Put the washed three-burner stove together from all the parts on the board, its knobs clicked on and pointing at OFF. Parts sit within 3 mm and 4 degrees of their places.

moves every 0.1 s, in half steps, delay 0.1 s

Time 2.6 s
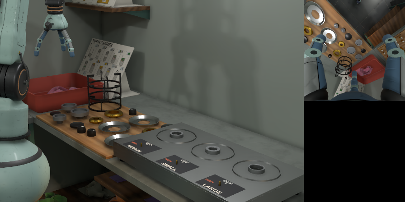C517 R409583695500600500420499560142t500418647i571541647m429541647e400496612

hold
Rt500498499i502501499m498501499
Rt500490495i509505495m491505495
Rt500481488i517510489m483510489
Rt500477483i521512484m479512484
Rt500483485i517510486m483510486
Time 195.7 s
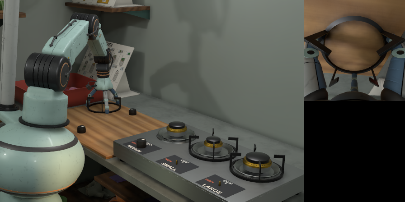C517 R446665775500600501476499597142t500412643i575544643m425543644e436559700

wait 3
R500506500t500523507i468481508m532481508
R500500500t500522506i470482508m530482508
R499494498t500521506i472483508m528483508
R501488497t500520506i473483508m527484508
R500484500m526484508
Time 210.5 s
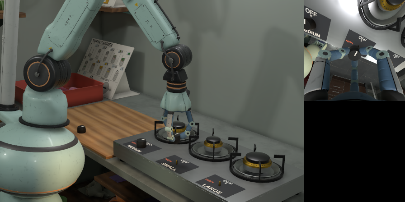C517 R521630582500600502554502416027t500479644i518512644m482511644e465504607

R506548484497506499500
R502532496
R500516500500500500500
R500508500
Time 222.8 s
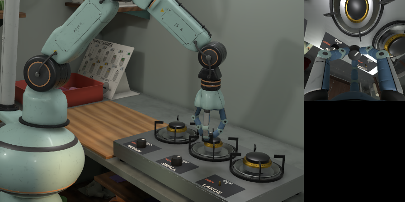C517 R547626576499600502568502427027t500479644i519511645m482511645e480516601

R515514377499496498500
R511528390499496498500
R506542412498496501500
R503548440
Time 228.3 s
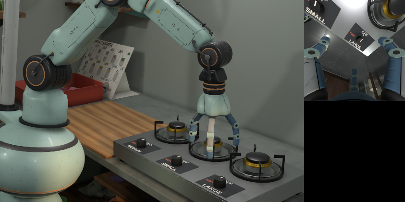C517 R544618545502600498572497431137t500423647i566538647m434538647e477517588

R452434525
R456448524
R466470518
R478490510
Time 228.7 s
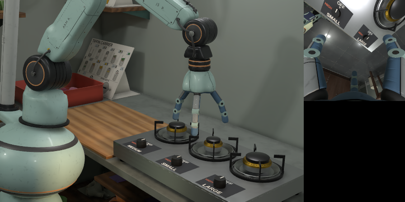C517 R534604551502600498572497431142t500418646i571541647m429541646e466507595

R491504504
R498510501
hold
R500502500
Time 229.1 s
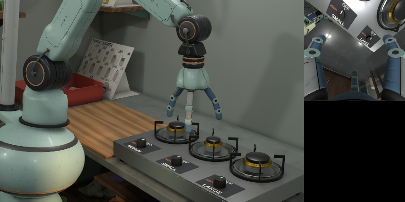C517 R531604552502600498572498431142t500418646i571541647m429541646e464505596

hold
hold
hold
hold
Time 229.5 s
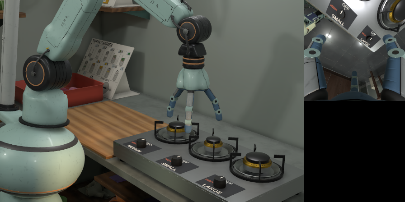C517 R531604552502600499572498431142t500418646i571541647m429541646e464505596

hold
hold
hold
hold
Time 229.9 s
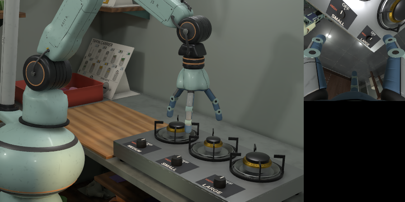C517 R531604552502600499572498431142t500418646i571541647m429541646e464505596

done
